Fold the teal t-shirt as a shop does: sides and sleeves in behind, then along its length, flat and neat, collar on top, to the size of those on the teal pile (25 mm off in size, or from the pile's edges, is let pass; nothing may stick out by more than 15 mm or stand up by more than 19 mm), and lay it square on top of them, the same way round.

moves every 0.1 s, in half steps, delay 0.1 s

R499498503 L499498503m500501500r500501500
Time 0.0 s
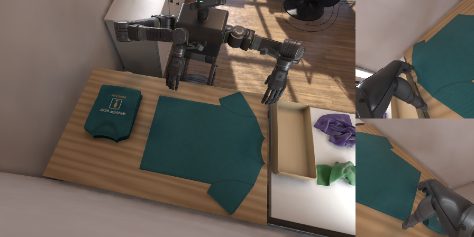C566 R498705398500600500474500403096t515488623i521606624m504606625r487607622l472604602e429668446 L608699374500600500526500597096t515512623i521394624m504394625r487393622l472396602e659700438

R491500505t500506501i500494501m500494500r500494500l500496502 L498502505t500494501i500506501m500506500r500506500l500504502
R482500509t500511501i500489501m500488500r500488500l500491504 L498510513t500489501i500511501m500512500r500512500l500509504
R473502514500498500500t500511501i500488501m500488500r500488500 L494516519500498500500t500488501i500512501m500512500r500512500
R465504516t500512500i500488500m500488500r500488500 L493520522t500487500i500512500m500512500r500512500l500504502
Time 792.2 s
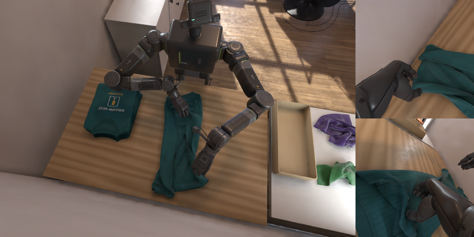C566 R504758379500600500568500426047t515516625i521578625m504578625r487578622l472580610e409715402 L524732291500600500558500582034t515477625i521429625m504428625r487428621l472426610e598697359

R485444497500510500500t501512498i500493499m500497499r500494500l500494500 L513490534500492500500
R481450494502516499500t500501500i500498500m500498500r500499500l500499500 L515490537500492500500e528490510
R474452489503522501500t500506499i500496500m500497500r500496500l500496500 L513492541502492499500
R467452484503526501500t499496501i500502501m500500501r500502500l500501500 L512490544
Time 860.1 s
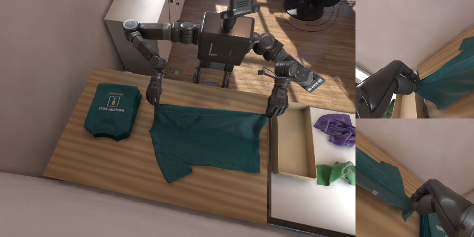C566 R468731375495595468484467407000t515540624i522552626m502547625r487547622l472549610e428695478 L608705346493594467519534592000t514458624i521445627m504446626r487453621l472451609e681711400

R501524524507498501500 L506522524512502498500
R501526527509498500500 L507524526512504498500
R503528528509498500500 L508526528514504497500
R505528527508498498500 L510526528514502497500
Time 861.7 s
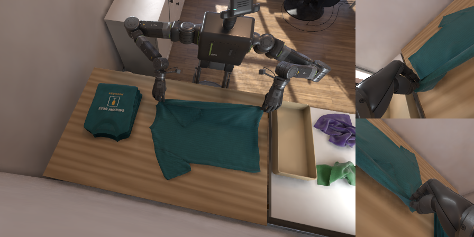C566 R474752394499599487490487401000t515541624i522553626m502547625r487547622l472549610e429698487 L615725366499600497528504596000t514458624i521445627m504446626r487453621l472451609e692709415

hold
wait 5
R501504502 L503502501
R502510504503500501500 L505506504502500499500
R505516504 L506508506504500498500
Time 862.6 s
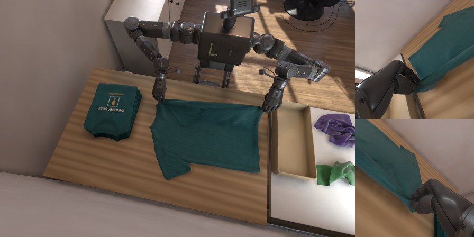C566 R474752394499599487490487401000t515541624i522553626m502547625r487547622l472549610e429698487 L615726366499600497528504596000t514458624i521445627m504446626r487453621l472451609e692709416

R505518504 L506510506504500498500
R506522506502500499500 L508512507504500498500
R506522506503500501500 L508512507504500500500
R506520506503500501500 L508510507504500500500
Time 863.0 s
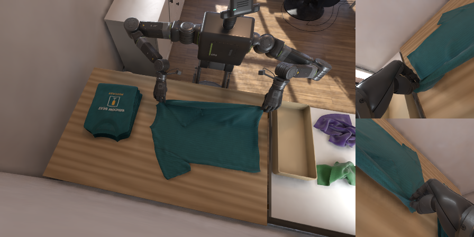C566 R475757395499599488490488401000t515541624i522553626m502547625r487547622l472549610e429699486 L617728368500600499528501596000t514458624i521445627m504446626r487453621l472451609e693708418

R506520506 L506510508504500498500
R504516503502500499500 L506508506504500498500
R502514504 L505508504504500498500
R501508502
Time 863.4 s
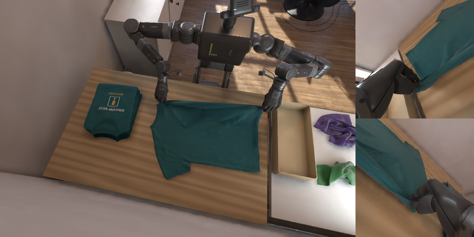C566 R476761396499599490490490401000t515541624i522553626m502547625r487547622l472549610e429699485 L618730370501600502528498596000t514458624i521445627m504446626r487453621l472451609e694707420

L503500501
hold
hold
hold
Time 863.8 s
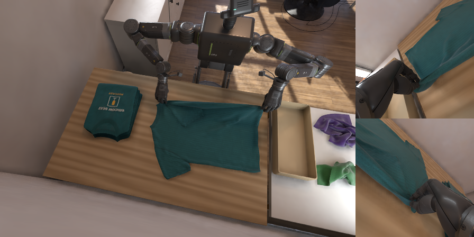C566 R476762396499600490490490401000t515541624i522553626m502547625r487547622l472549610e429699484 L618731370501600503528497596000t514458624i521445627m504446626r487453621l472451609e694707420

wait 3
R498500501503500501500t504536481
Rt503524488i498485493m502498497r500506500l499506501
Rt500500498i499506500m501513500r499516501l498516501
R501498502503500501500t499482500i499517499m501519500r500523500l500524500
Rt499478501i498518500m501522501r500519500
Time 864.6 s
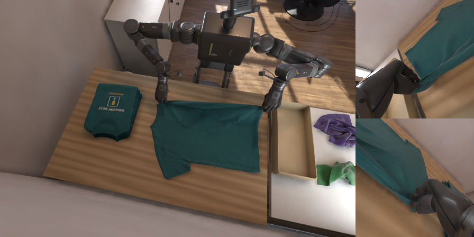C566 R476762396499600491490491401000t516542623i523555627m503551625r487553622l471555610e429699484 L618731370501600503528497596000t514458624i521445627m504446626r487453621l472451609e694707420

R501498502502500499500t499479501i499516498m501515500r501511499
R501498502504500498500t500492500i499506499m501507500l501504499
R501498502t500499500
R501498502503500501500i500499500
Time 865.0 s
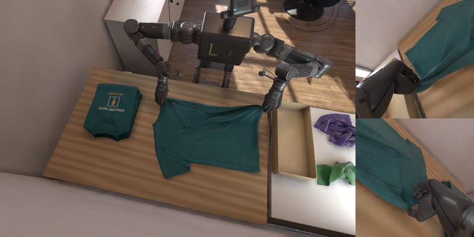C566 R476762397499600494489494401038t515520624i521573625m504572625r487572622l472574610e429699484 L618731370501600503528497596000t514458624i521445627m504446626r487453621l472451609e694707420

R501498502503500501500
hold
R500496500502500499500
R500486500
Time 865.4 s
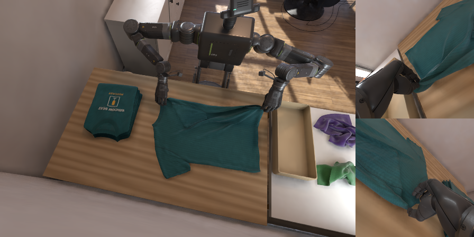C566 R476762397499600495489495401036t515521624i521572625m504573625r488573622l472575609e429699483 L618731370501600503528497596000t514458624i521445627m504446626r487453621l472451609e694707420

R500476500504502500500
R502468499504502500500
R504464495504502500500
R503462494
